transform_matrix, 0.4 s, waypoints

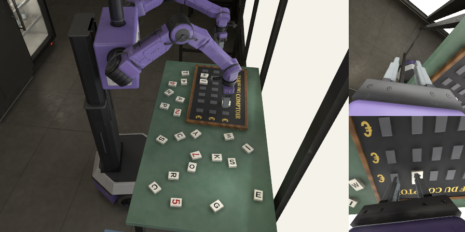R 548 -152 879, 0 0 -100, 9 100 0, 41. L 588 325 883, 0 0 -100, 20 -98 0, 41. Base. Camera 236 -1225 1896, 4 70 -72, 100 -5 1
right matrix: -0.996 0.088 0.002 0.548 0.088 0.996 0.003 -0.152 -0.001 0.003 -1.000 0.879; gripper: 0.041
left matrix: 0.980 0.197 0.003 0.588 0.196 -0.981 0.003 0.325 0.003 -0.002 -1.000 0.883; gripper: 0.041
base: 0.000 0.000 0.000

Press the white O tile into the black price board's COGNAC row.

right matrix: -0.938 -0.345 -0.004 0.487 -0.345 0.938 -0.002 -0.263 0.004 -0.001 -1.000 0.883; gripper: 0.048
left matrix: 0.980 0.197 0.003 0.588 0.197 -0.980 0.004 0.324 0.004 -0.003 -1.000 0.883
